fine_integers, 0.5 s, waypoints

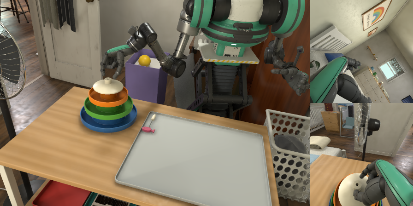R 321 -578 193, 47 -23 -85, -42 -91 1, 20, tips 15 22 124, 15 72 125, 7 43 71, -10 40 62, -22 40 56. L 411 87 259, 46 -87 17, -88 -47 -4, 96, tips 15 12 123, 21 -106 124, 4 -106 125, -13 -107 122, -28 -104 102. Base. Camera 1243 -466 655, -84 7 -54, 4 100 7
32149,-57795,19347,28376,-6242,8056,1997,1515,2247,12397,1540,7177,12519,670,4311,7112,-1001,4017,6226,-2164,3960,5649,41057,8684,25887,13881,-8766,16969,9600,1503,1196,12310,2112,-10565,12424,398,-10618,12530,-1257,-10691,12154,-2813,-10439,10221,0,0,0

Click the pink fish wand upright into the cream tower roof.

33746,-50478,21786,30083,-5747,3598,1207,1534,2860,12346,1559,6237,12464,666,4354,7430,-1014,3985,6572,-2116,3886,5960,41068,8706,25871,13880,-8765,16968,9600,1502,1195,12310,2112,-10562,12425,398,-10616,12531,-1257,-10692,12153,-2813,-10438,10222,-4,1,1
